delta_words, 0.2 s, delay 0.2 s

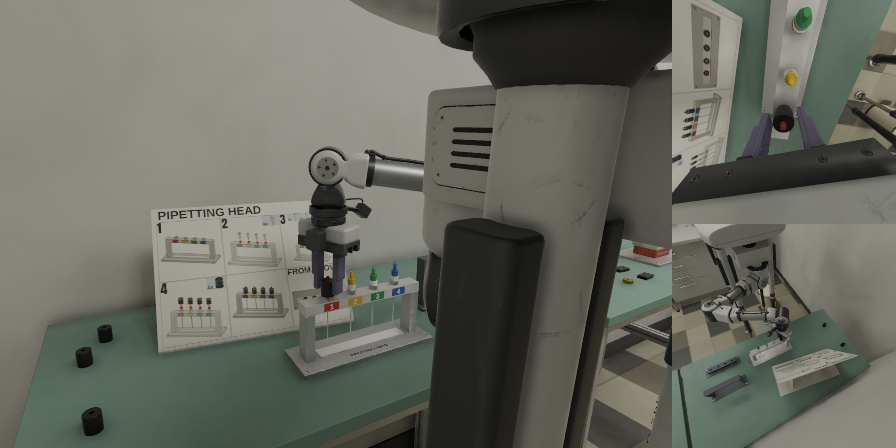R -13 295 721, 0 100 1, 78 1 -62, 35. Base. Camera 449, 0 24 97, 100 -1 0

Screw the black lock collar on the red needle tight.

R ccw 57
